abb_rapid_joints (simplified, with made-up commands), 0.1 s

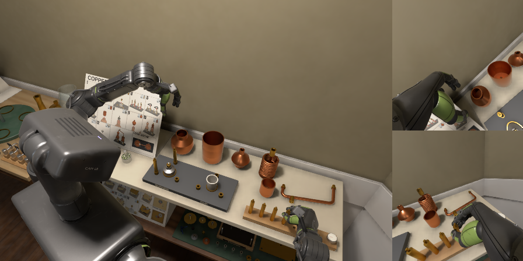R joints 80 77 -96 101 -87 17 -129, 541 -307 94, 21 71 -67, 96 -29 0, 8, tips 15 35 124, 23 56 125, 6 59 125, -10 42 56, -22 42 51. L joints 87 48 -57 106 62 -103 57, 517 240 267, 0 0 -100, -98 -19 0, 58, tips 15 -10 124, 23 -83 126, 6 -83 125, -10 -40 66, -21 -39 60. Torso joints 415. Base. Camera -34 -410 909, 55 51 -67, 68 -73 1
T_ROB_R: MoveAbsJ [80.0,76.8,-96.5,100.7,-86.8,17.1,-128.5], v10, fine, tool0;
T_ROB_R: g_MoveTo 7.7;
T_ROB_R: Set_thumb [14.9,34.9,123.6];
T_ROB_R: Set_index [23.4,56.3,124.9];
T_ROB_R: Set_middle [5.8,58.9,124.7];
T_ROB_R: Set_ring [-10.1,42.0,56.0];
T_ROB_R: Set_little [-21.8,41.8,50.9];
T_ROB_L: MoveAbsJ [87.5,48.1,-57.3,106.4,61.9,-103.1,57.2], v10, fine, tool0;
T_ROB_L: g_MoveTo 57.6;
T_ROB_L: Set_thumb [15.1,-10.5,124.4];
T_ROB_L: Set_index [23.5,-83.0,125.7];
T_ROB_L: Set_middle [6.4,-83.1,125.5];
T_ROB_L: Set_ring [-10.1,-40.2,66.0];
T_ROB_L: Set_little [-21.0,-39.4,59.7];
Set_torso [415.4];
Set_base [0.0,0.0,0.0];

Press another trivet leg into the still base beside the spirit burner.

T_ROB_R: MoveAbsJ [83.7,78.5,-93.4,102.8,-86.9,23.4,-126.3], v300, fine, tool0;
T_ROB_R: g_MoveTo 0.0;
T_ROB_R: Set_thumb [16.1,42.9,121.2];
T_ROB_R: Set_index [22.7,53.0,123.8];
T_ROB_R: Set_middle [6.0,55.1,123.5];
T_ROB_R: Set_ring [-10.4,42.5,55.9];
T_ROB_R: Set_little [-21.3,41.0,51.3];
T_ROB_L: g_MoveTo 58.0;
T_ROB_L: Set_thumb [15.2,-10.5,124.4];
T_ROB_L: Set_index [23.5,-83.1,125.7];
T_ROB_L: Set_middle [6.4,-83.7,125.5];
T_ROB_L: Set_ring [-10.2,-40.3,65.2];
T_ROB_L: Set_little [-20.7,-39.4,59.9];
